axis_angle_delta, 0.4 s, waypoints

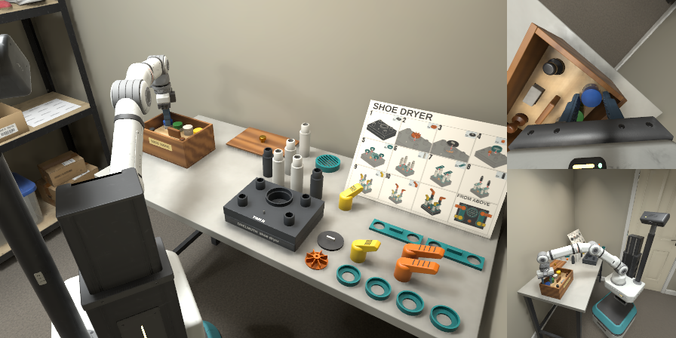R 691 -262 97, 0 0 -100, 97 -24 0, 43. Base. Camera -710 -45 752, 77 -32 -55, -41 -91 -4

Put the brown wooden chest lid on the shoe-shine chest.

position: -0.4 -0.4 6.3
